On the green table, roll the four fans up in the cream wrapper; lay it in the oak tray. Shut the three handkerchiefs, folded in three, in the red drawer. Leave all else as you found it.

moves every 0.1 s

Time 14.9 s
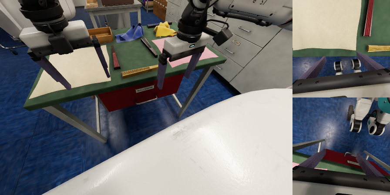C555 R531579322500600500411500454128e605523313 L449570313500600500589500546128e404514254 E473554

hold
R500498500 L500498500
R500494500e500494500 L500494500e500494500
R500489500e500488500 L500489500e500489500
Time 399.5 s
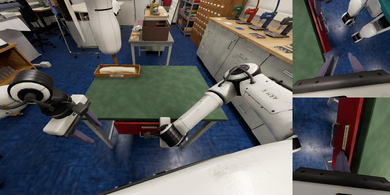C549 R524651312500588547501453588000e582555313 L448608288512599500487501401060e379556245 E486549

R502498506
R502499508
R502499508
R502499508
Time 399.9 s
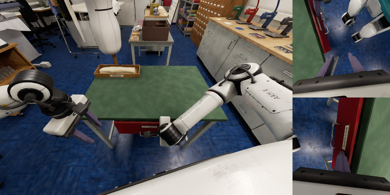C549 R524651313500588547501453588000e582555313 L448608288512599500487501401060e379556245 E486549

R502499508
R502499509
R502499509
R502499509
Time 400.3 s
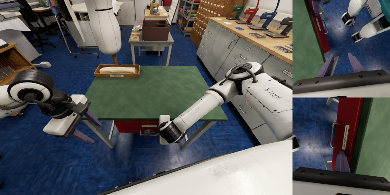C549 R524651314500588547501453588000e583554313 L448608288512599500487501401060e379556245 E486549

R502499508
R502499508
R502499508
R502499508
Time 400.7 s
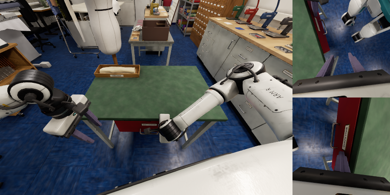C549 R524651316500588547501453588000e583554312 L448608288512599500487501401060e379556245 E486549

R502499508
R502499508
R502499507
R502499506
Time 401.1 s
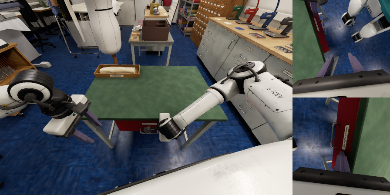C549 R524651318500588547501453588000e583553312 L448608288512599500487501401060e379556245 E486549

R502499506
hold
hold
R503496499500502499510
R504494492498502499515e499495501
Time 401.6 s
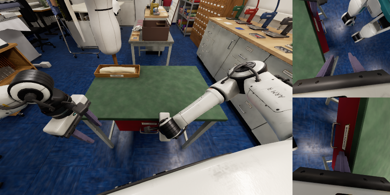C549 R524650318500589546502454589000e584553312 L448608288512599500487501401060e379556245 E486549

R504493483496501499500
R504492479495500499523
R504490480494501500500
R505489482493501500520
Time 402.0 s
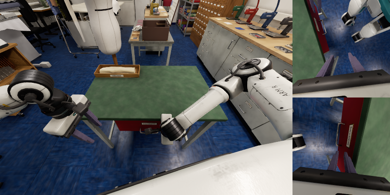C549 R526647311501591541502459591022e585550312 L448608288512599500487501401060e379556245 E486549

R508486484491500500500
R509483485490500501509
R511480485489500501500
R513478486489500501507e528477489
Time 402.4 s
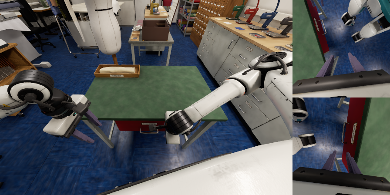C549 R530639303501597526503474597041e594544310 L448609288512599500487501401060e379556245 E486549

R514476488489500502500e529477485 Le500500500
R515476489490500502505
R515476491492499502500
R516476494493500502505
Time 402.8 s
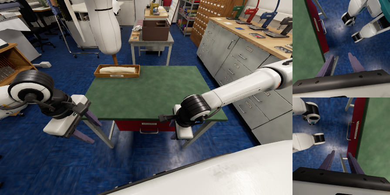C549 R536628298497599512503488599053e608535301 L447609288512599500487501401060e379556245 E486549

R518475495493500502500
R520474495494500502504
R519474495495500502500
R518476496496500502500
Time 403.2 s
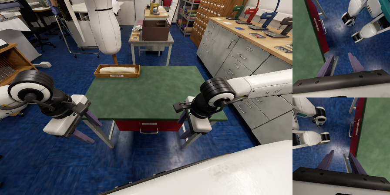C549 R544618296494600504503497600062e622533287 L448609288512599500487501401060e379556245 E486549

R515480497496500502500
R512485498497500502500
R506492499
hold
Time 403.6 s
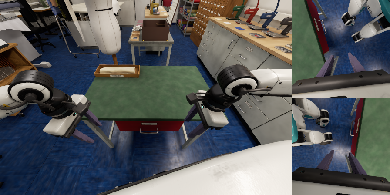C549 R550610295490599499503501600062e629534278 L447609288512599500487501401060e379556245 E486549

R500500500
hold
L500500500
hold
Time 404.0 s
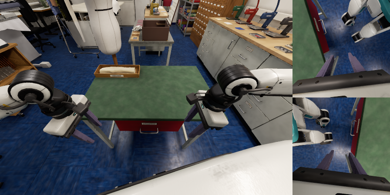C549 R550610295490600499503501600062e629534278 L447609288512599500487501401060e379556245 E486549

hold
hold
hold
hold
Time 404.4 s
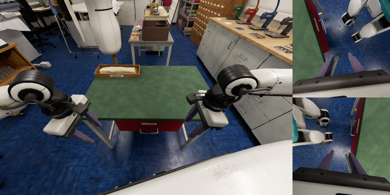C549 R550610295490600499503501600062e629534278 L447609288512599500487501401060e379556245 E486549

done
